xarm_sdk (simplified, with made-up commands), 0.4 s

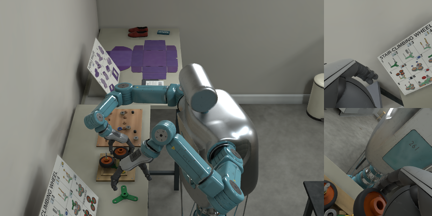R 412 -156 134, 0 0 -100, -95 30 0, 65, tips 14 6 124, 24 86 125, 7 87 125. L 464 327 423, 0 0 -100, -100 0 0, 96, tips 15 12 123, 21 -106 124, 4 -106 125. Base. Camera 668 1327 1437, -24 -78 -58, -96 29 0
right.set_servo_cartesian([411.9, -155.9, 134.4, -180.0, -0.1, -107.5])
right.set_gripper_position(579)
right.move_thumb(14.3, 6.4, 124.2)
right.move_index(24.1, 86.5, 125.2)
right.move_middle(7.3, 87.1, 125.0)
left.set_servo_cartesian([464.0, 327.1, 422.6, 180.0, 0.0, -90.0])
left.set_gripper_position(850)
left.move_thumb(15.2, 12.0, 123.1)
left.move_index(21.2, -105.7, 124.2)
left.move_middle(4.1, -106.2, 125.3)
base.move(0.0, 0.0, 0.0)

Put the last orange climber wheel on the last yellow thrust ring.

right.set_servo_cartesian([410.2, -156.2, 114.6, -179.9, 0.4, -107.5])
right.set_gripper_position(450)
right.move_thumb(16.8, 33.5, 121.2)
right.move_index(22.7, 73.1, 124.4)
right.move_middle(7.1, 73.0, 123.0)
left.set_servo_cartesian([463.7, 327.6, 422.8, 180.0, 0.0, -90.0])
base.move(0.0, -0.1, 0.0)
